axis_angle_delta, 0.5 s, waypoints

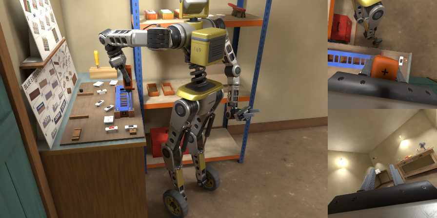R -292 -202 781, -84 22 49, 12 97 -22, 40. L 83 415 1064, -24 -29 -93, -76 64 0, 42. Base. Camera -864 1091 1504, 64 -61 -47, -70 -72 -1

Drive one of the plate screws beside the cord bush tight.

right position: 0.0 0.0 0.0; rotation: -0.58 0.81 -0.06 0.1
left position: 0.0 0.0 -0.8; rotation: -0.64 0.08 0.76 0.3; gripper: 3.2
base: 0.0 0.0 0.0
